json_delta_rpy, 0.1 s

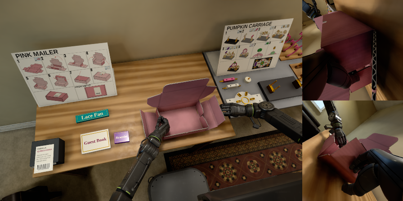R 425 -200 62, 26 54 -80, 13 80 58, 35, tips 12 16 105, 18 63 105, 3 63 105, -10 64 103, -23 65 92. L 453 127 48, 89 2 -45, -2 100 0, 0, tips 13 -34 104, 15 -44 105, 3 -44 104, -9 -34 95, -23 -41 92. Base. Camera 176 286 925, 41 -14 -90, -20 -98 6

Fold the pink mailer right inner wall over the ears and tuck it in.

{"right": {"position": {"x": 0.9, "y": 13.2, "z": 5.4}, "rotation": {"roll": 1.3, "pitch": -1.1, "yaw": 0.9}, "grip": 0.49, "index": {"index_x": 0.0, "index_y": 1.0, "index_z": 0.0}}}
